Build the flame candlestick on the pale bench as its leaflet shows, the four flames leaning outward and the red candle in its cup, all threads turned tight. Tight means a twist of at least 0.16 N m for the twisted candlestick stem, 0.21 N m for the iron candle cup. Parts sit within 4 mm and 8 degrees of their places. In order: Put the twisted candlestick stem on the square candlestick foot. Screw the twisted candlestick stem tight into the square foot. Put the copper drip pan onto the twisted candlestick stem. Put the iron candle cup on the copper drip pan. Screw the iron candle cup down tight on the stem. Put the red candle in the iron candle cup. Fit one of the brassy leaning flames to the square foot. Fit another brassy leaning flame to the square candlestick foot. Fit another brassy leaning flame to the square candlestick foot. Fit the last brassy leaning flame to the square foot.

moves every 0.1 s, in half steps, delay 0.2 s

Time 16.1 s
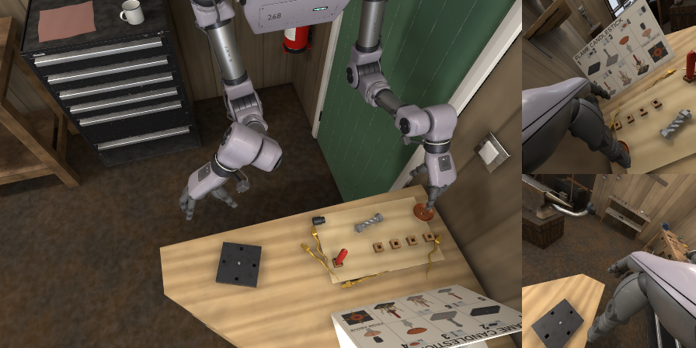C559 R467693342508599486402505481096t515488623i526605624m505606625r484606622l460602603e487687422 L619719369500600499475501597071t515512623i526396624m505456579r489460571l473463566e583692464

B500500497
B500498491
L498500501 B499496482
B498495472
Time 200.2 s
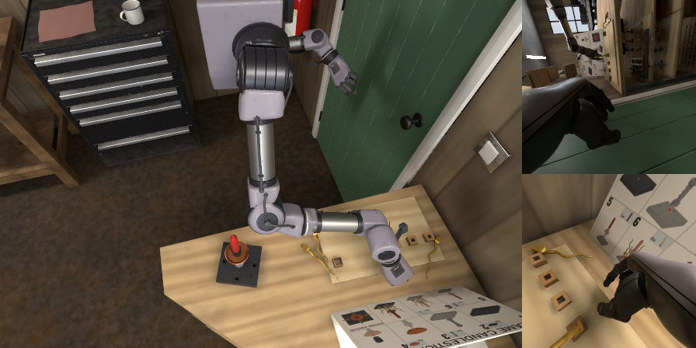C559 R600761326512593534555523419017t515524624i522569626m505544574r489540566l473538560e500697343 L590734491584553491510501599033t515477624i523430625m505430625r489460566l473462559e473705514

R445482538483534479500
R448476544493536472500
R462474544502538468500
R477478538512540465500
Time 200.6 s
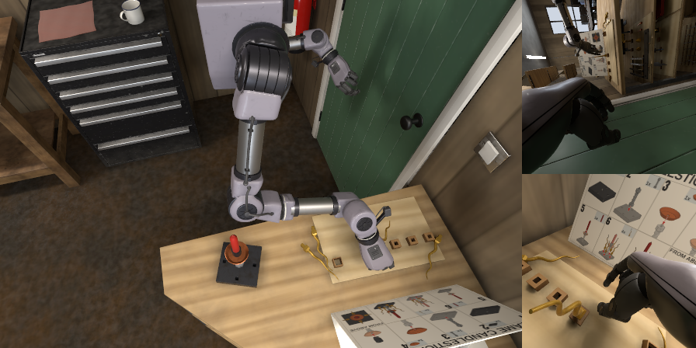C559 R590756333533593518533506406017t515524624i522569626m505544574r489540566l473538560e484701354 L590734491584554491510501599033t515477624i523430625m505430625r489460566l473462559e473705514

R494484532517536467500
R504490530517530471500
R511506521512522479500
R516530514507512487500
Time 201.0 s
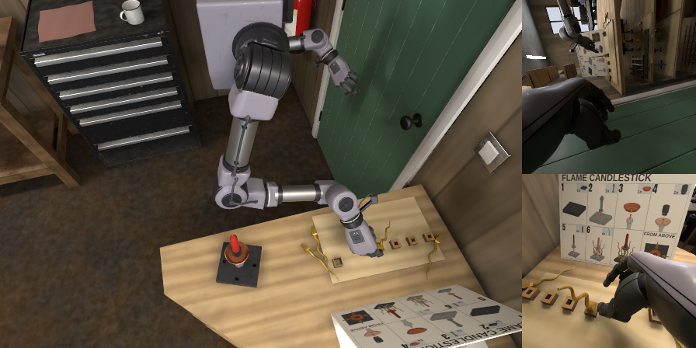C559 R588752340558580514508511401017t515524624i522569626m505544574r489540566l473538560e477702364 L590734490584553491510501599033t515477624i523430625m505430625r489460566l473462559e473705514

R514532506
R508518503
R500504500500500500500
hold
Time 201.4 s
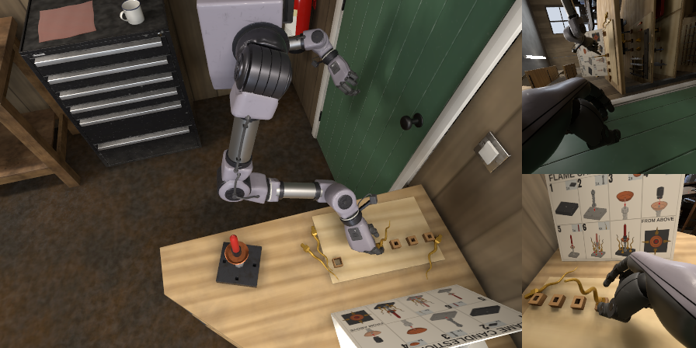C559 R591756342563577513504514401017t515524624i522569626m505544574r489540566l473538560e480704368 L590734491584553491510501599033t515477624i523430625m505430625r489460566l473462559e473705514

R500500500
hold
hold
hold
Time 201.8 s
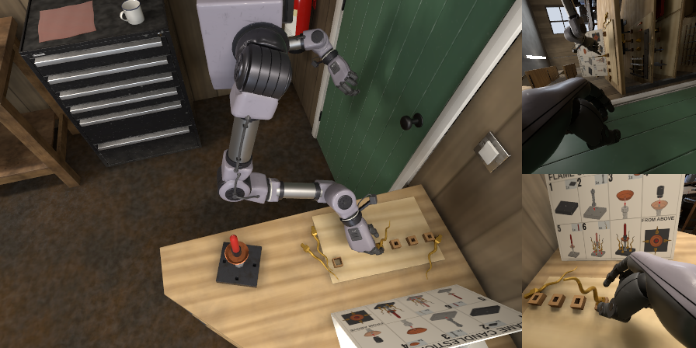C559 R591757342563577513504514401017t515524624i522569626m505544574r489540566l473538560e480704368 L590734491584553491510501599033t515477624i523430625m505430625r489460566l473462559e473705514

R507516501500506500500
R514532502500510500500
R518540504500508500500
R514536502
R509528500
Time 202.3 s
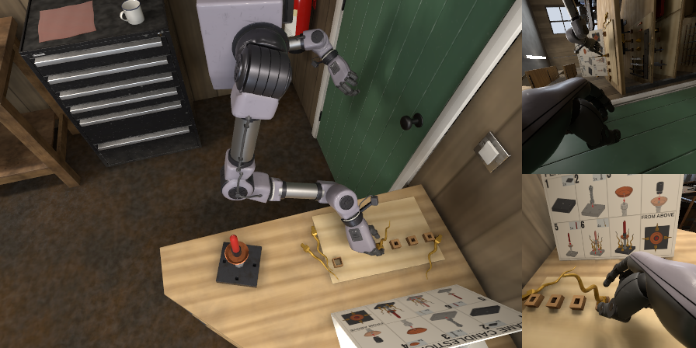C559 R593761342564576511499514401017t515524624i522569626m505544574r489540566l473538560e484706371 L590734491584553491510501599033t515477624i523430625m505430625r489460566l473462559e473705514

R507522501
R504512503
R501504502500502500500
hold
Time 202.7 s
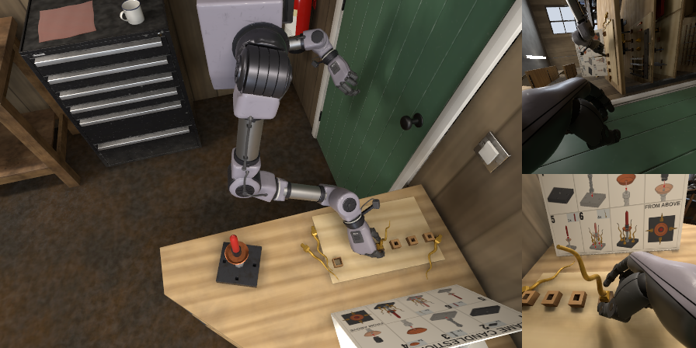C559 R595767342564577510499514401017t515524624i522569626m505544574r489540566l473538560e487707372 L590734491584553491510501599033t515477624i523430625m505430625r489460566l473462559e473705514

hold
Rt500502500i500498500
Rt500505500i499495500
Rt500508500i499492500
Rt500510500i499490500
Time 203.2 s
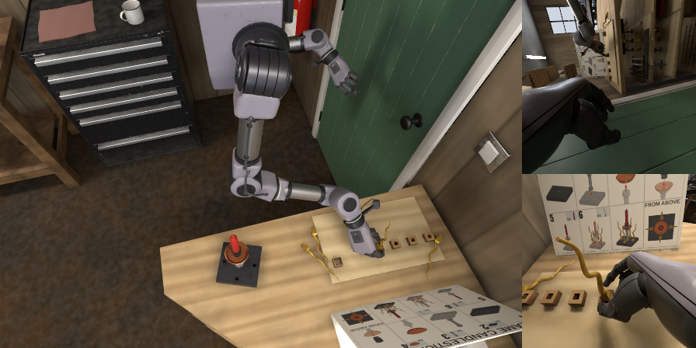C559 R595767343564577509498514401016t515525624i522568626m505544574r489540566l473538560e487707373 L590734491584553491510501599033t515477624i523430625m505430625r489460566l473462559e473705514

Rt500504500i499494500
Rt500499500
Rt501508497i499491496m500500499r500500499l500500499
Rt502518494i499483492m500500497r500500497l500500497
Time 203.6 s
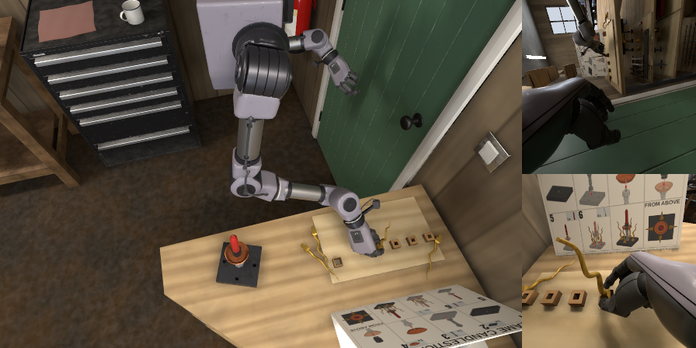C559 R595767342564577509498514401005t515532625i522560626m505544574r489540566l473538560e487707373 L590734491584553491510501599033t515477624i523430625m505430625r489460566l473462559e473705514

Rt503524490i498478489
R500494500t503522492m500500497r500500497l500500498
R500490500t504522492m500500497r500500497l500500498
R499484498i498478490m500500497l500500498
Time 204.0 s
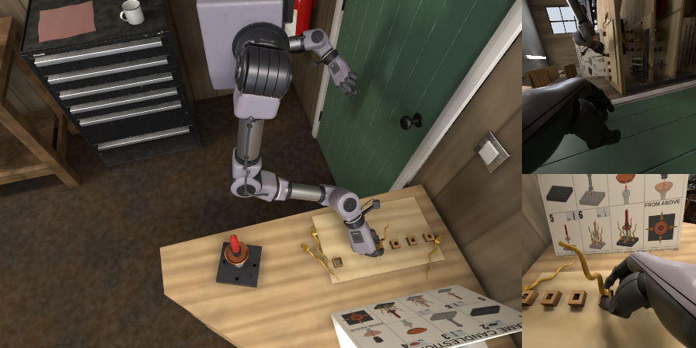C559 R596767343564577509498514401002t513534623i521558625m505544571r489540563l473538557e487707373 L590734491584553491510501599033t515477624i523430625m505430625r489460566l473462559e473705514

R499478498t506522492m500500497r500500497l500500498
R500474500
R500474500m500500497r500501497l500501498
R500480500
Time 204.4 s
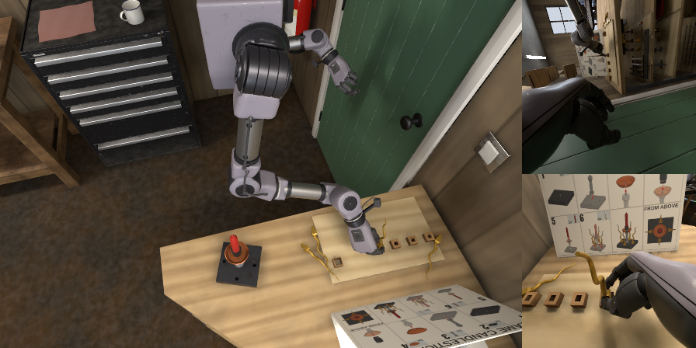C559 R595763343564577509498514401002t512533624i521558625m505544568r489540560l473538555e486706372 L590734491584553491510501599033t515477624i523430625m505430625r489460566l473462559e473705514

R500484500t507522491m500500497r500501498l500501498
hold
hold
Rt507522492m500501499r500501499l500501499
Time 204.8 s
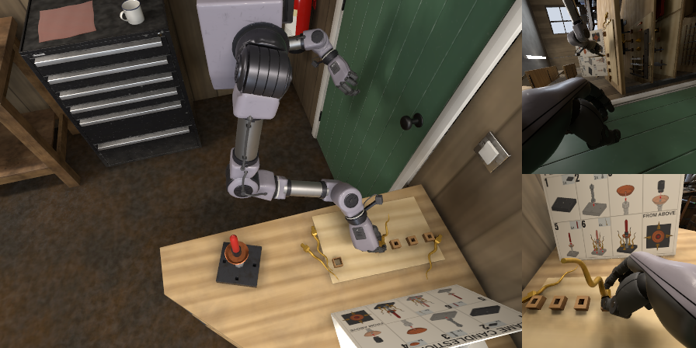C559 R595759343564577509498514401002t513534623i521558625m505544564r488542557l473539552e485706372 L590734491584553491510501599033t515477624i523430625m505430625r489460566l473462559e473705514

hold
R502494499
R508466498
R514434497499502503500
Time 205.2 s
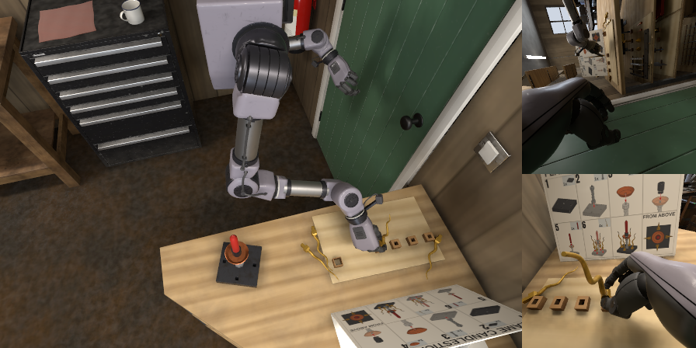C559 R595759343564577509498514401003t513534623i521558625m505545563r488542556l472540551e486706372 L590734491584553491510501599033t515477624i523430625m505430625r489460566l473462559e473705514

R530410496497504504500
R543400496498506505500
R546400497498506505500
R547394499499504503500
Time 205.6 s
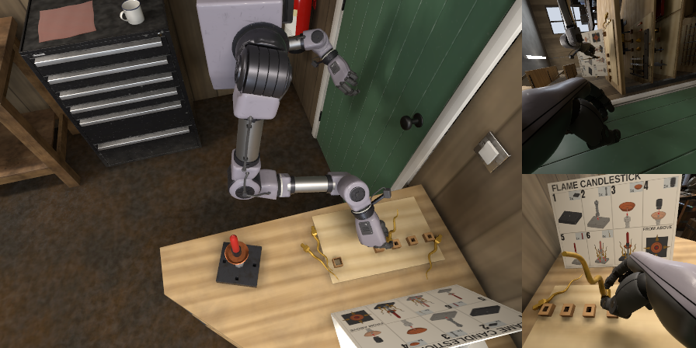C559 R600744342562578507496513401003t513534624i521558625m505545563r488543556l472540551e491707370 L589734491584553491510501599033t515477624i523430625m505430625r489460566l473462559e473705514

R543396501
R538394501
R534394501502498499500
R529396504501496497500
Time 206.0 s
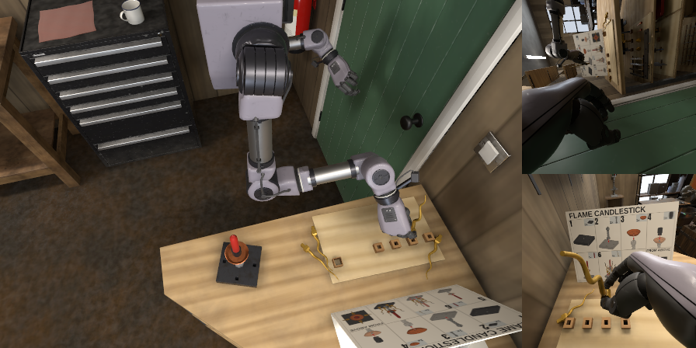C559 R609722342561579506493513401003t513534624i521558625m505545563r488543556l472540551e506707369 L590734491584553491510501599033t515477624i523430625m505430625r489460566l473462559e473705514

R521404505501496497500
R514418506501496497500
R510432506501496497500t508522492
R504448504501496497500
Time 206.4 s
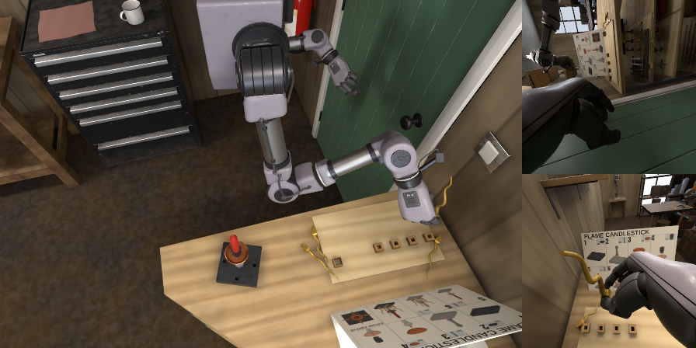C559 R614700343562578508496514401003t513534624i521558625m505545563r488543556l472540551e518705367 L590734491584553491510501599033t515477624i523430625m505430625r489460566l473462559e473705514

R504472503
hold
R500500500
hold
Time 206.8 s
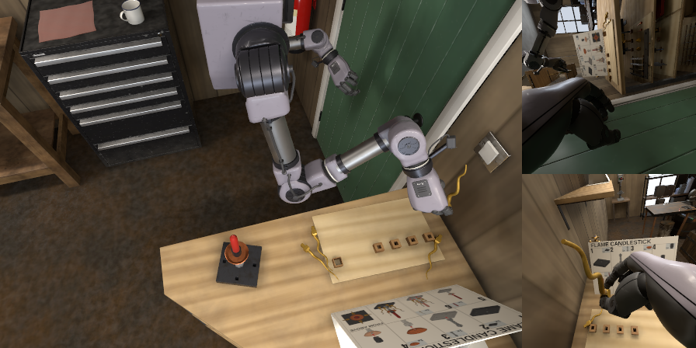C559 R616691344563577510498514401004t516533624i521558625m505545563r488543556l472540551e523704367 L590734490584553491510501599033t515477624i523430625m505430625r489460566l473462559e473705514

hold
B494501495
B483504487
B470507477
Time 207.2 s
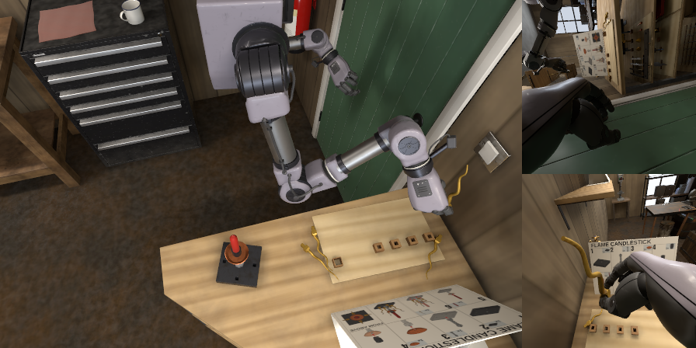C559 R615691343563577509498514401004t516533624i521558625m505545563r488543556l472540551e521704366 L590734490584553490510501599033t515477624i523430625m505430625r489460566l473462559e473705514

Rt504523491 B459510469
B450512462
B443515456
B439516453
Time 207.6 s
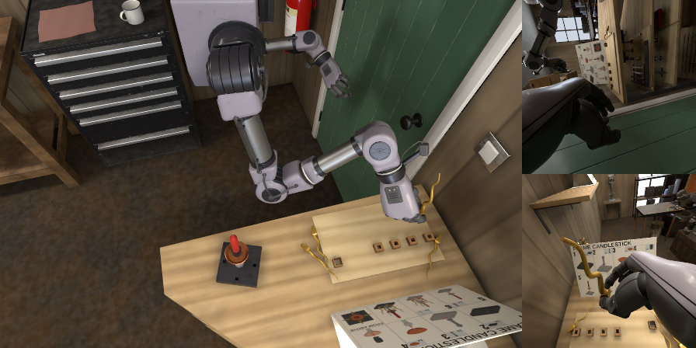C559 R589691336564577504489514402003t515533624i521558625m505545563r488543556l472540551e498704367 L577734484583553483519501598033t515477624i523430625m505430625r489460566l473462559e463705518

B439516453
B438516452
B442515455
B448513459
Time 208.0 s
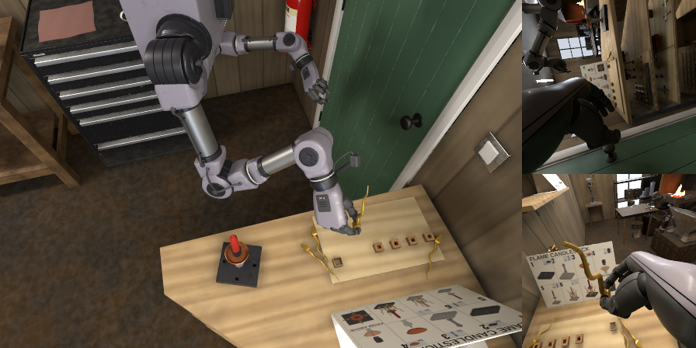C559 R546691329564577495475514404003t515533624i521558625m505545563r488543556l472540551e461704372 L555734478580553472533501594033t515477624i523430625m505430625r489460566l473462559e447705527

B457511466
B467508474
B477506482
B489503492
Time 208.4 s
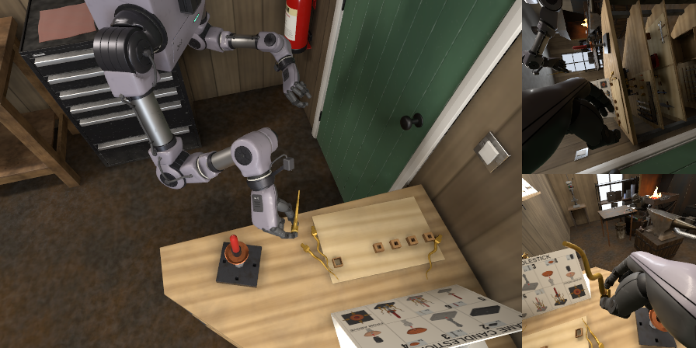C559 R513691328563577488465514407003t514533624i521558625m505545563r488543556l472540551e434704380 L538734475576554463543501590033t515477624i523430625m505430625r489460566l473462559e437705535

hold
hold
hold
hold
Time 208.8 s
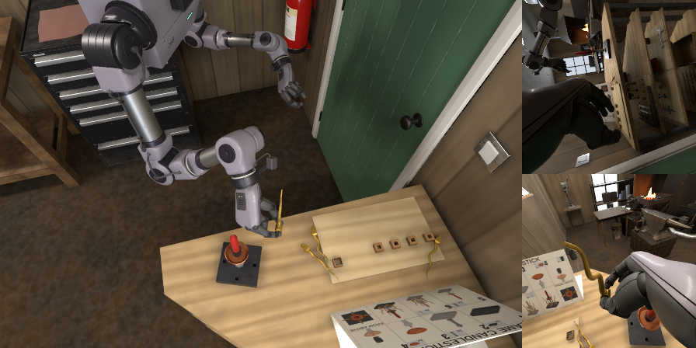C559 R510691328563577487464514408003t514533624i521558625m505545563r488543556l472540551e430704381 L537734474576553462544501590033t515477624i523430625m505430625r489460566l473462559e435705537

hold
hold
R504530512504498500500
R506560526511498499500
R506580535514500497500
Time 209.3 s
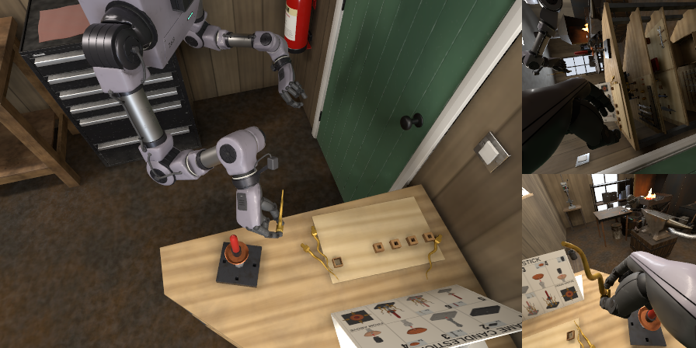C559 R510692328563577487464514408003t515533624i521558625m505545563r488543556l472540551e430704383 L536734474576553462544501590033t515477624i523430625m505430625r489460566l473462559e435705537

R506592539515500495500
R498596541516502496500
R488596544517504498500
R475590544514506497500
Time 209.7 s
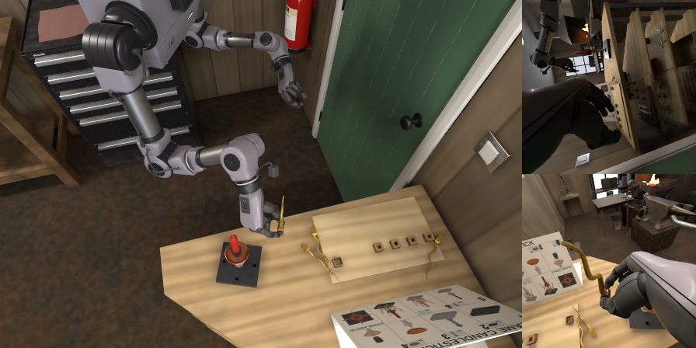C559 R511710336564576496465525410003t514533624i521558625m505545563r488543556l472540551e423707394 L536734474576553462544501590033t515477624i523430625m505430625r489460566l473462559e435705536

R464588545512506496500
R452582547510506497500
R443576547508508498500
R435570544504506500500
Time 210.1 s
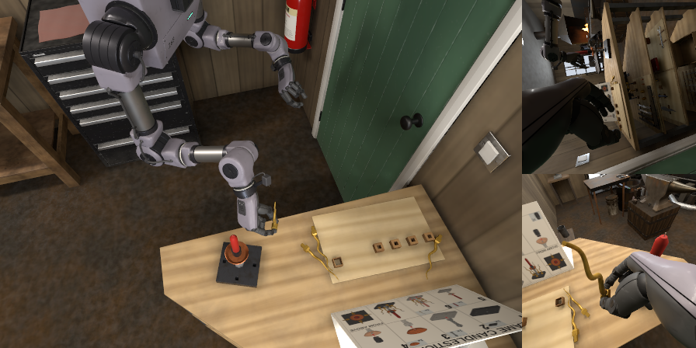C559 R505730346566575501462534414003t514533624i521558625m505545563r488543556l472540551e412709405 L536734474576554462544501590033t515477624i523430625m505430625r489460566l473462559e435705537

R431566537504506503500
R425566520501508502500
R425560497497510499500
R432550467488506499500
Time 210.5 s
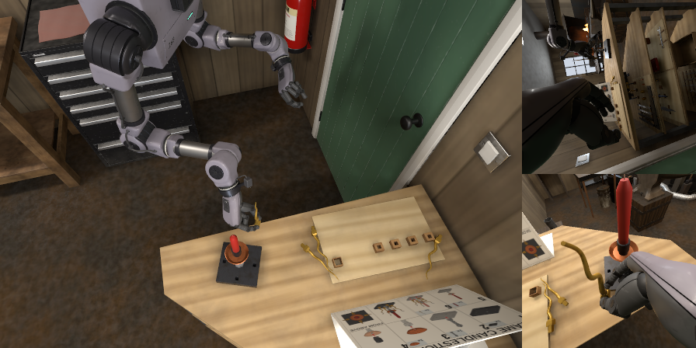C559 R491745354565576500457537418003t514533624i521558625m505545563r488543556l472540551e397706415 L536734475576554462544501590033t515477624i523430625m505430625r489460566l473462559e435705537

R448540445481498503500
R472530445479488506500
R495522458482484509500
R515524477489488505500
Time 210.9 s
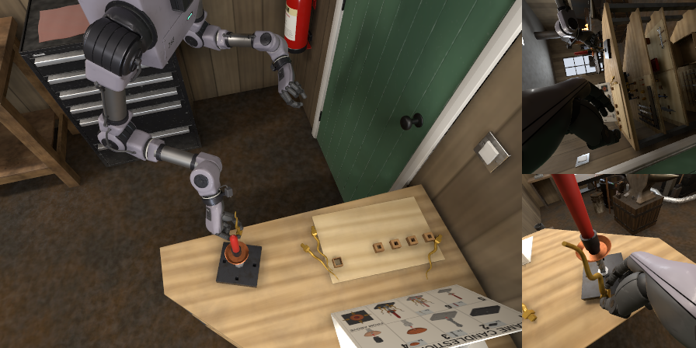C559 R478756346565576492456528415003t514533624i521558625m505545563r488543556l472540551e385703407 L536734474575554462544501590033t515477624i523430625m505430625r489460566l473462559e435705537

R525528492
R517520498498500501500
hold
R500500500
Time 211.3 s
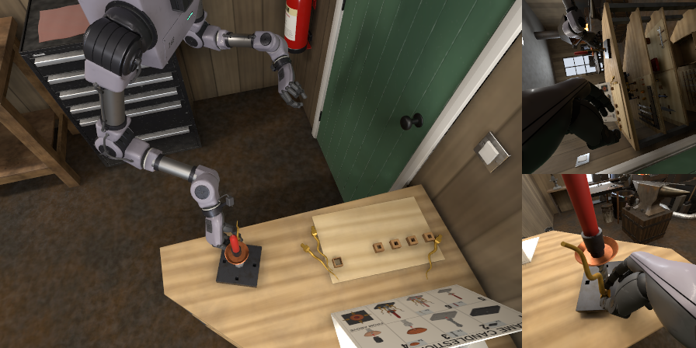C559 R481761342563577491461521410003t514533624i521558625m505545563r488543556l472540551e389704405 L536734474576553462544501590033t515477624i523430625m505430625r489460566l473462559e435705537

hold
Rt506523491
hold
hold
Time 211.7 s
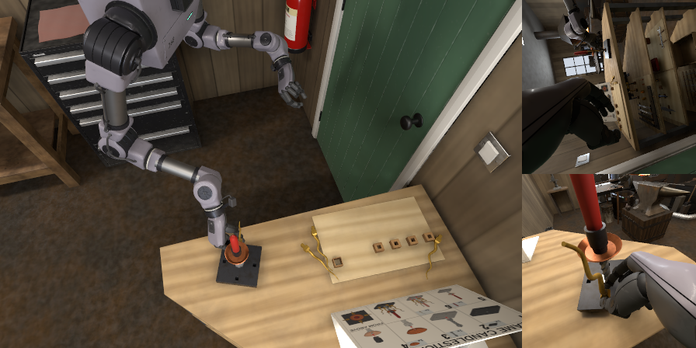C559 R481761342563577491461521410003t514533624i521558625m505545563r488543556l472540551e389704405 L536734474576553462544501590033t515477624i523430625m505430625r489460566l473462559e435705537

R500502500498496501500
R500504500493490504500
R500506500493490504500
R501508502496494500500
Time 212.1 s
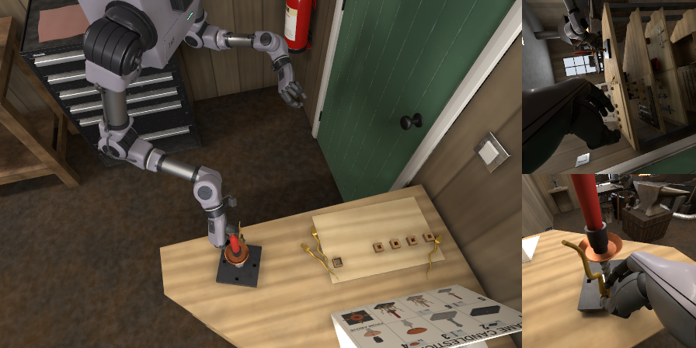C559 R481762342562578491463520409003t515533624i521558625m505545563r488543556l472540551e389704405 L536734474576553462544501590033t515477624i523430625m505430625r489460566l473462559e435705537

R500510500
R498512501
R500510500
R500510500
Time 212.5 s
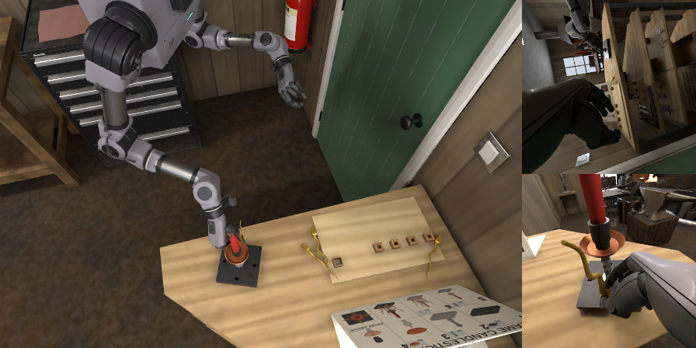C559 R481764342562578491466516407003t515533624i521558625m505545563r488543556l472540551e389704405 L536734474576553462544501590033t515477624i523430625m505430625r489460566l473462559e435705537

R500512500
R500510500
R500510500
R500510500
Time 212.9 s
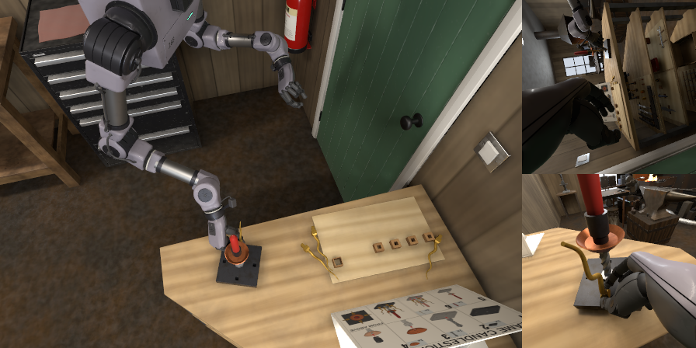C559 R481766342562578491466516407003t515533624i521558625m505545563r488543556l472540551e390704405 L536734474576553462544501590033t515477624i523430625m505430625r489460566l473462559e435705537

R500508500
hold
hold
R500502500t505518494i499484493
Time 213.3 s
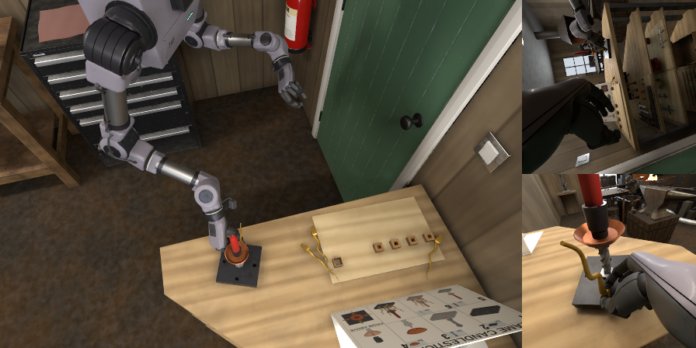C559 R481768342562578491466516407003t515533624i521558625m505545563r488543556l472540551e390704405 L536734474576553462544501590033t515477624i523430625m505430625r489460566l473462559e435705537

Rt502506498i500494498
Rt500499500i500501500
hold
Ri500501500
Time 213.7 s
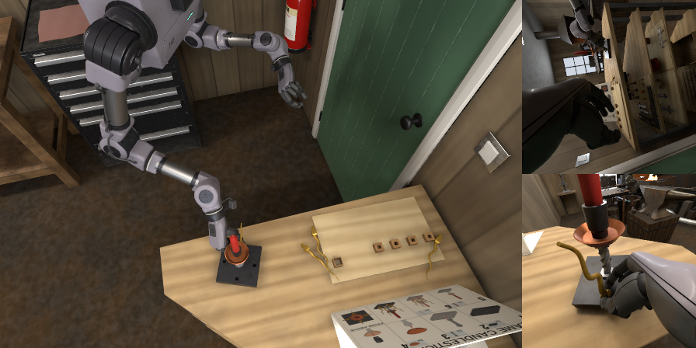C559 R481768342562578491466516407004t514532624i521558625m505545563r488543556l472540551e390704405 L536734474576553462544501590033t515477624i523430625m505430625r489460566l473462559e435705537

Rt501500500i500502500
Rt501498499i501504500
Rt501497499i501505500
hold
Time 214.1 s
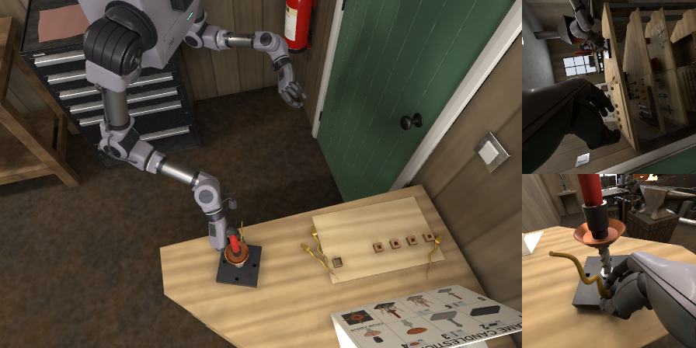C559 R481768342562578491466516407007t514530624i522560625m505545563r488543556l472540551e390704405 L536734474576553462544501590033t515477624i523430625m505430625r489460566l473462559e435705537

Rt500499500i501505501
hold
hold
hold
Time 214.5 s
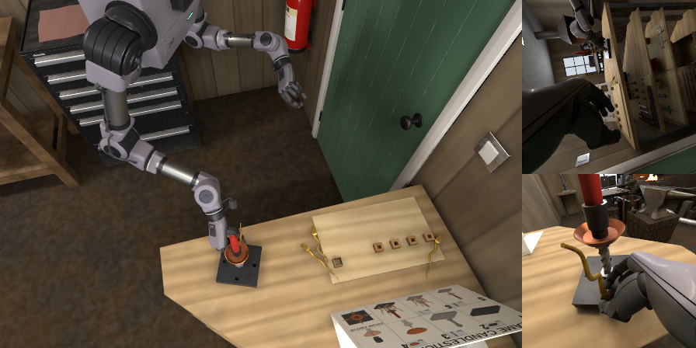C559 R481768342562578491466516407011t515528623i522562624m505545563r488543556l472540551e390705405 L536734474576553462544501590033t515477624i523430625m505430625r489460566l473462559e435705537

hold
R496496500i501504502
R477472503
R453448501501502502500
R436442474499504507500t500500501i500499500m500499504r500499504l500499503
R434450439496508511500i500498499m500500506r500499505l501498505
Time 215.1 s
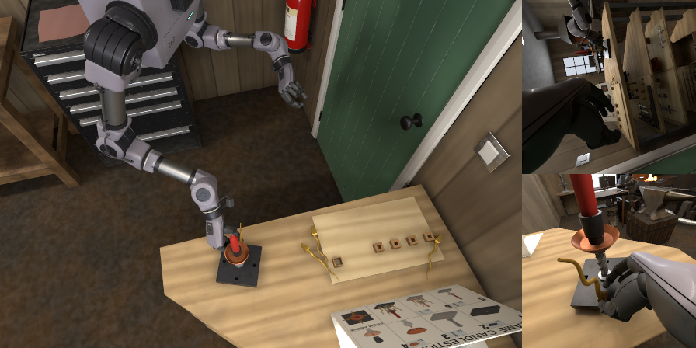C559 R476762342562578491465516408013t515528623i522567626m505545563r488543556l472540551e384702404 L536734474576553462544501590033t515477624i523430625m505430625r489460566l473462559e435705537

R444458410495510512500m500500506r500499505l501498506
R459462395495510512500m500500506r500499505l500499505
R485456394495512507500m500499505r500499505
R511444401494512501500r500499504
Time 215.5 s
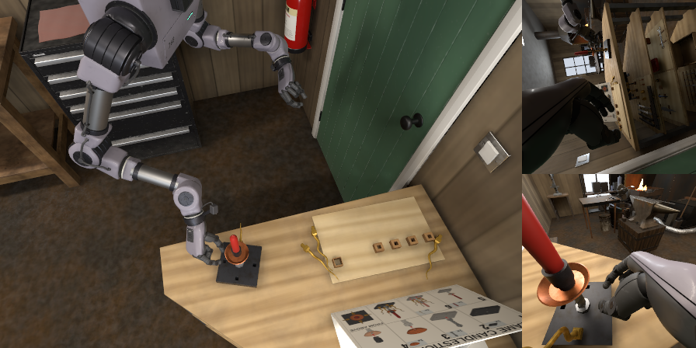C559 R463753325554582485459511410011t515528624i522565625m505544570r489541562l473537558e374694385 L536734474575554462544501590033t515477624i523430625m505430625r489460566l473462559e435705537

R538432414496510497500m500500502l500500501
R553426431499508494500
R563420446499506489500
R564418459500506487500
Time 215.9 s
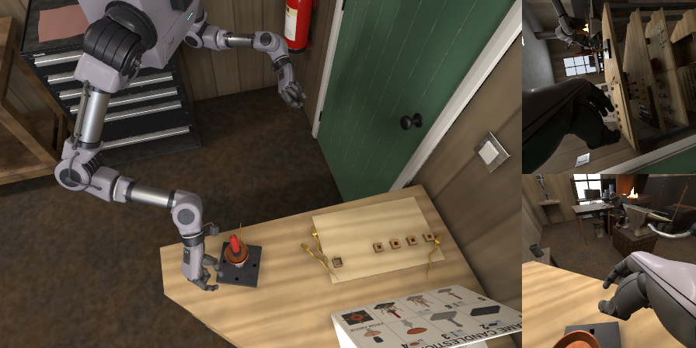C559 R470739306555581479452510413011t515528624i522565625m505544574r489540566l473538559e379687365 L536734474576553462544501590033t515477624i523430625m505430625r489460566l473462559e435705537

R561422470501504484500
R552434478504502485500
R541444484503500487500
R532454488502500490500
